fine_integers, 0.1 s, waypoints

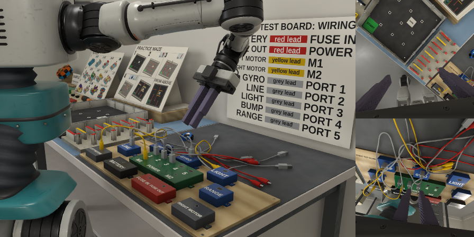R 169 -443 130, -37 50 -78, -74 -67 -8, 21. L 439 -43 331, 0 0 -100, 0 -100 0, 128. Base. Camera -709 -447 364, 97 4 -25, 4 -100 0
16922,-44275,12970,-24692,10579,8046,2078,43888,-4284,33065,31408,24,8,12800,0,0,0

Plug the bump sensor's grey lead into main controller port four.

24698,-47209,13493,-26862,8757,1250,2078,43867,-4211,32972,31409,29,7,12800,-1,-2,-1
